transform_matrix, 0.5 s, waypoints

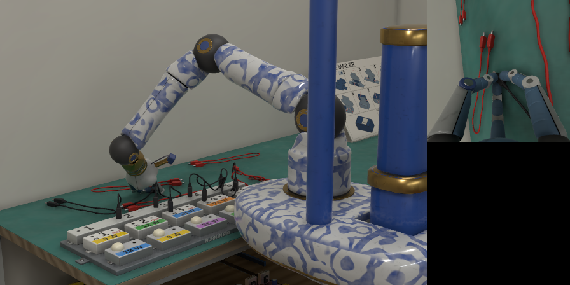R 609 46 14, 41 -65 -64, -33 55 -77, 9, tips 0 -11 147, 13 3 146, -12 3 146. Base. Camera -845 1162 599, 71 -66 -24, -68 -73 -2
matrix: -0.853 -0.327 0.407 0.609 -0.522 0.551 -0.651 0.046 -0.011 -0.768 -0.640 0.014; gripper: 0.009; thumb: 0.000 -0.011 0.147; index: 0.013 0.003 0.146; middle: -0.012 0.003 0.146
base: 0.000 0.000 0.000

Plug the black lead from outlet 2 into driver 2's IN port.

matrix: -0.853 -0.328 0.406 0.609 -0.522 0.552 -0.650 0.046 -0.010 -0.767 -0.642 0.013; gripper: 0.013; thumb: 0.000 0.010 0.134; index: -0.014 -0.008 0.127; middle: 0.016 -0.009 0.127
